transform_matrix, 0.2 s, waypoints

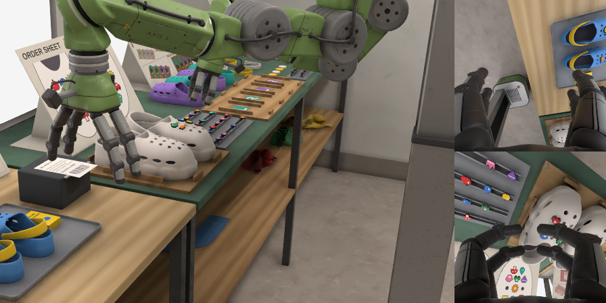R 500 -104 124, 24 17 -96, -44 90 5, 19, tips 19 -18 130, 18 17 131, -18 17 130, -18 -17 130. L 413 593 228, 0 -1 -100, 97 -26 0, 126, tips 18 74 147, 18 -74 147, -18 -74 147, -18 74 147. Base. Camera -87 1448 626, 28 -89 -36, -95 -32 4
right matrix: -0.865 -0.440 0.242 0.500 -0.409 0.897 0.168 -0.104 -0.291 0.046 -0.956 0.124; gripper: 0.019; thumb: 0.019 -0.018 0.130; index: 0.018 0.017 0.131; middle: -0.018 0.017 0.130; ring: -0.018 -0.017 0.130
left matrix: 0.262 0.965 0.000 0.413 0.965 -0.262 -0.005 0.593 -0.005 0.001 -1.000 0.228; gripper: 0.126; thumb: 0.018 0.074 0.147; index: 0.018 -0.074 0.147; middle: -0.018 -0.074 0.147; ring: -0.018 0.074 0.147
base: 0.000 0.000 0.000

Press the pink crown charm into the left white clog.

right matrix: -0.930 -0.292 0.223 0.492 -0.277 0.956 0.098 -0.140 -0.242 0.029 -0.970 0.110; gripper: 0.020; middle: -0.018 0.018 0.130; ring: -0.018 -0.018 0.130
left matrix: 0.267 0.964 0.000 0.414 0.964 -0.267 -0.005 0.594 -0.005 0.001 -1.000 0.227
base: 0.000 0.000 -0.001
